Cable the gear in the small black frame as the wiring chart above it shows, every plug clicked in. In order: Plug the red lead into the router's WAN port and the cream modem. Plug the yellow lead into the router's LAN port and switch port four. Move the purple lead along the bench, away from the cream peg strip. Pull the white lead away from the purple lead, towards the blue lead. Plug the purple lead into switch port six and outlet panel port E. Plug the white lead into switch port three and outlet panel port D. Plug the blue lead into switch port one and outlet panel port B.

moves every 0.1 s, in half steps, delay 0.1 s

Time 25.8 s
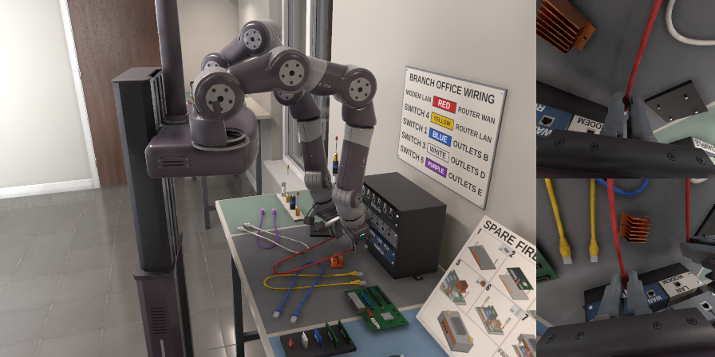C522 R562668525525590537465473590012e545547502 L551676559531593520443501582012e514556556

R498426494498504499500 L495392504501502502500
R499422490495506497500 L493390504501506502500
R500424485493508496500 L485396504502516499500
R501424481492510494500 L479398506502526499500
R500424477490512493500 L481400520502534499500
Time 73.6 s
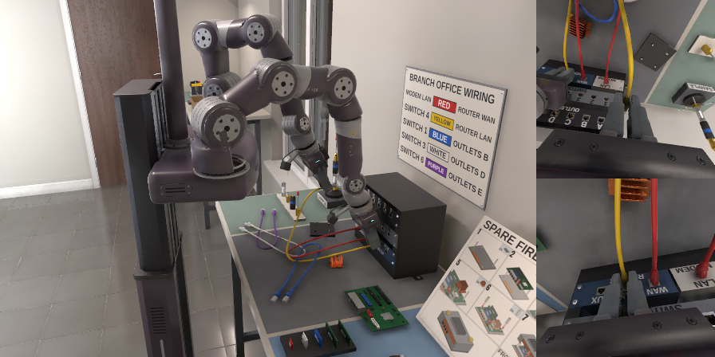C522 R575670532536593510475500597012e537550518 L541638564541590511474500597012e495521567

hold
hold
hold
R502500499500500500500
R504500501499500498500
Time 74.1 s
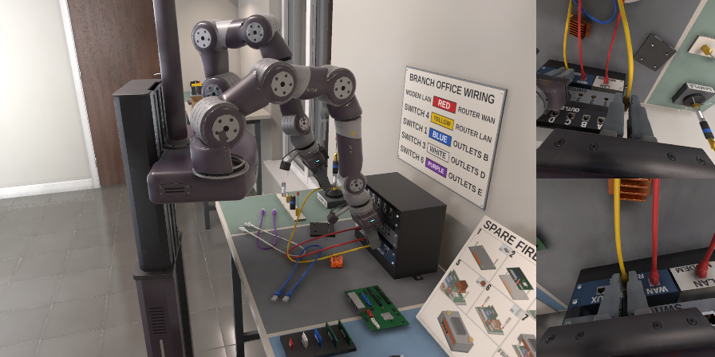C522 R575670532536593510475500597012e538550518 L541638564541590511474500597012e495521567

hold
hold
R502500499
R500500500
R498500499
R493500498
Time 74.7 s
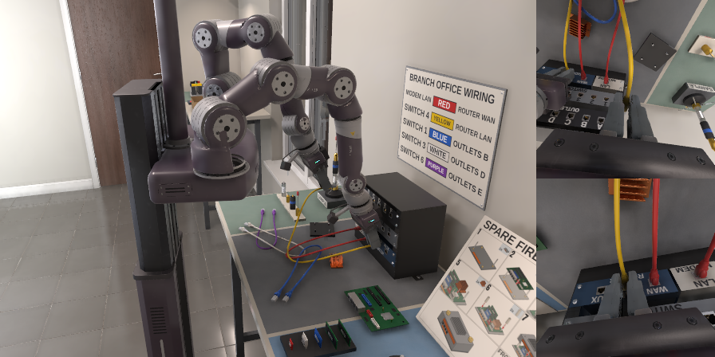C522 R575670532536593509475500597012e537550518 L542638564541590511474500597012e495521567

hold
R491500498
hold
hold
R498498499500500500500
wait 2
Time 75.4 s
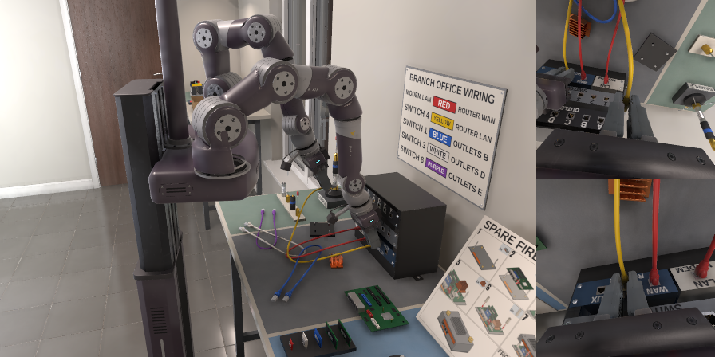C522 R575670532537593509475500597012e537550518 L542638564541590511474500597012e494521567

hold
hold
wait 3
R498498499500500500510
hold
hold
